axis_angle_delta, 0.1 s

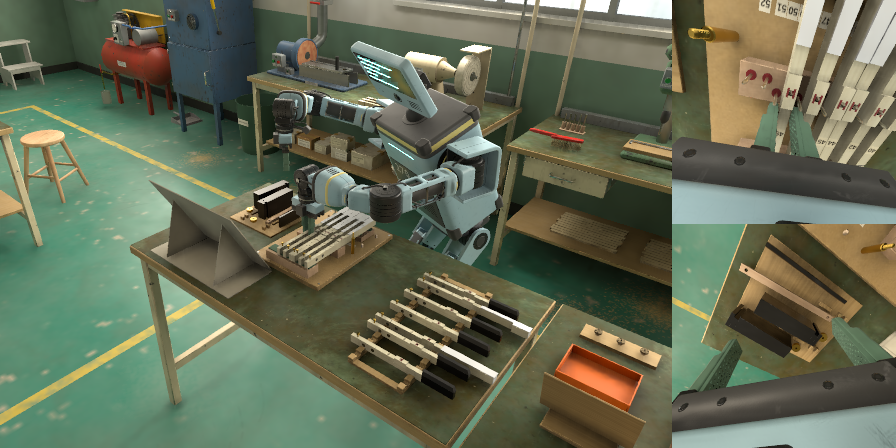R 490 -288 223, 0 0 -100, 35 94 0, 110. L 527 3 81, 0 0 -100, -40 91 0, 16. Base. Camera 1156 1461 1032, -39 -77 -50, -90 44 1

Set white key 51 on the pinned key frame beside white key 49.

right rotation: 0.49 -0.87 0.04 0.1
left position: 0.0 0.0 1.1; rotation: -0.15 0.97 0.16 0.1; gripper: 2.7
